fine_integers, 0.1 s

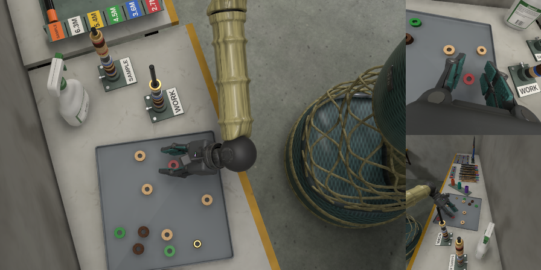R 713 207 63, 71 0 -71, 0 -100 -1, 44. Camera 642 452 1371, -1 -24 -97, -100 -8 2
71342,20688,6333,-28942,101,-12030,4363

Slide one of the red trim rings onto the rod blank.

71362,20679,6031,-28938,105,-12032,4363
